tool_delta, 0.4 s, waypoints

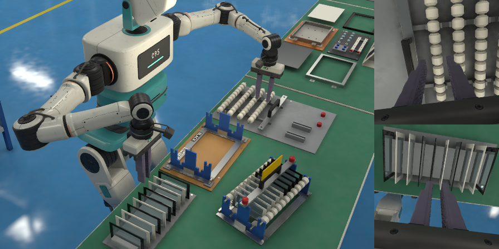R -107 942 1000, 0 100 0, -51 0 -86, 15. L 356 1035 1611, -1 100 -1, -88 0 47, 37. Base. Camera 1116, 2 60 80, 100 -3 0

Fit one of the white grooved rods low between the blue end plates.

R500500500 L491500554500499504500 B500500500
